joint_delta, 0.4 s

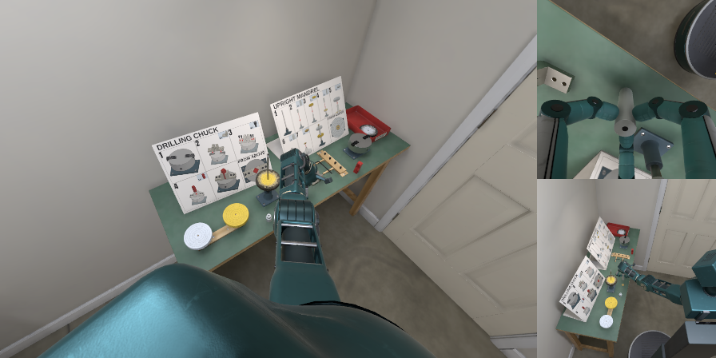R joints -42 48 32 -36 -57 -116, 545 343 60, 0 0 -100, -99 15 0, 19, tips 0 -19 135, 15 8 135, -15 9 135. Torso joints 717. Base. Head 46 52. Camera 82 54 825, 42 44 -79, 72 -69 0

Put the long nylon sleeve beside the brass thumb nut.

R500499502500499500511t500493500i507503500m494503500
